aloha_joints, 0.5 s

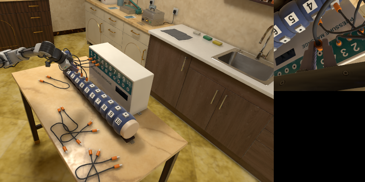R joints -61 72 71 135 -48 -100 -41, 729 8 1042, 67 7 -74, 17 95 25, 14. Torso joints 671. Base. Camera 281 -960 1687, 58 56 -59, 75 -64 13
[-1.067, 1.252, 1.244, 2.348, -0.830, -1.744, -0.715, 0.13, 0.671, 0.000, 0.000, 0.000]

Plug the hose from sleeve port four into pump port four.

[-0.920, 1.192, 1.200, 2.020, -0.759, -1.600, -0.818, 0.00, 0.672, 0.000, 0.000, 0.000]
